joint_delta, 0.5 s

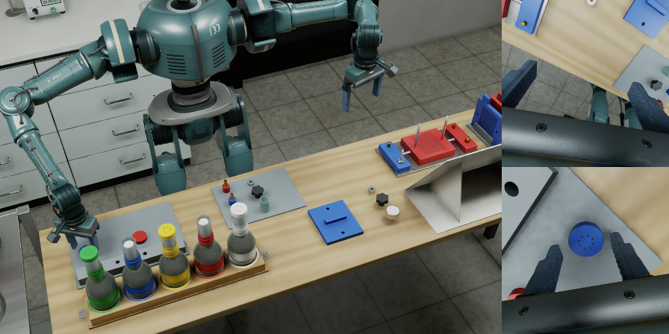R joints 63 75 -95 93 81 -60 54, 386 -450 839, 0 0 -100, -55 -83 0, 58. L joints 106 84 -92 110 -84 102 -136, 371 420 1119, 1 0 -100, 29 -96 1, 110. Torso joints 472. Base. Camera 1576 -302 2169, -69 22 -69, 33 94 -3

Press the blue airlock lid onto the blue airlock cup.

R480485495478497524497500 B500500500
